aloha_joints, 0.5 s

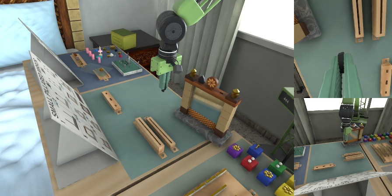R joints -3 35 101 0 43 58, 845 48 164, 0 0 -100, 82 58 0, 6. Torso joints 573. Base. Camera 957 686 585, -6 -80 -59, -100 4 4
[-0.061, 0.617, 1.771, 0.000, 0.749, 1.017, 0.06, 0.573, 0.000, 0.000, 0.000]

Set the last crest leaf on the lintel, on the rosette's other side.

[-0.163, 0.476, 1.962, 0.001, 0.705, 1.077, 0.00, 0.573, 0.000, 0.000, 0.000]
